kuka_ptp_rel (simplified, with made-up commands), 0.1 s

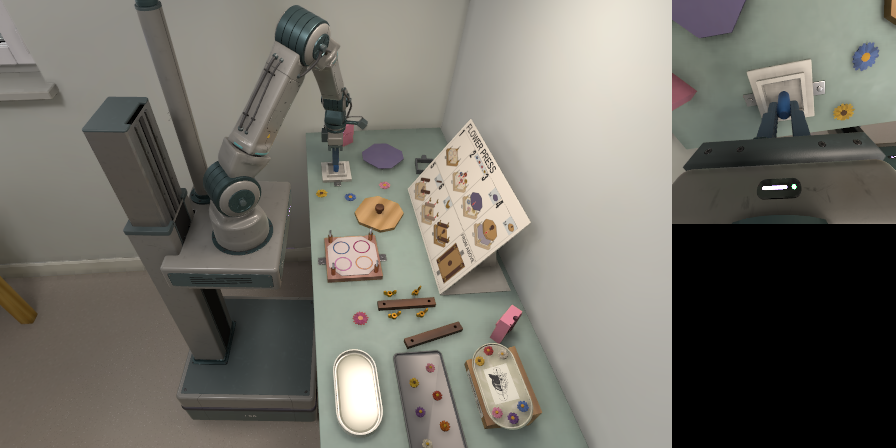R joints -34 31 27 118 -25 35 78, 309 362 62, 1 0 -100, 0 -100 0, 17. Torso joints 494. Base. Camera 320 -739 891, -1 69 -72, 100 1 1

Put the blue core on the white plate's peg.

GRIP(39.1)
